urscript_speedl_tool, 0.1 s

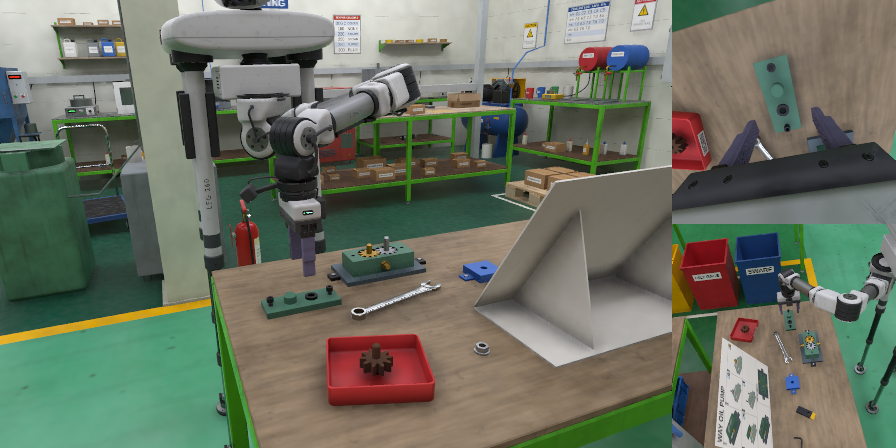R -71 327 782, 1 100 0, -34 0 94, 74. Base. Camera 414, -1 31 95, 100 3 0

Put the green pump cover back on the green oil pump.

speedl(in_tool([0.013, -0.005, 0.087, 0.00, 0.00, 0.00]), a=5)
rq_move(83)
set_base([0.000, 0.000, 0.00])
